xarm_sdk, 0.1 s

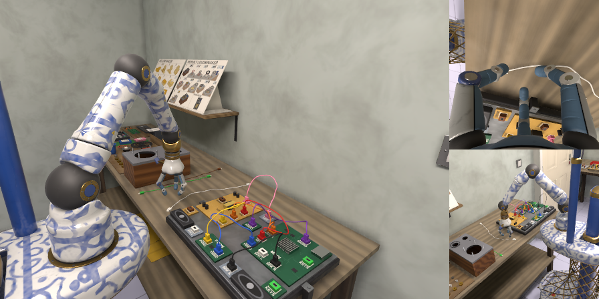R 431 254 67, 0 1 -100, 99 -15 0, 49, tips 0 -38 146, 25 15 146, -26 15 146. Base. Camera 17 -637 588, 57 75 -33, 80 -60 2
arm.set_servo_cartesian([430.8, 254.0, 66.5, 179.8, -0.4, 81.6])
arm.set_gripper_position(291)
arm.move_thumb(0.0, -38.1, 146.4)
arm.move_index(25.4, 14.7, 146.4)
arm.move_middle(-25.7, 14.6, 146.2)
base.move(0.0, 0.0, 0.0)

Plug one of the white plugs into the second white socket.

arm.set_gripper_position(316)
arm.move_thumb(0.0, -39.3, 146.4)
arm.move_index(27.7, 15.9, 146.6)
arm.move_middle(-28.2, 15.9, 146.4)
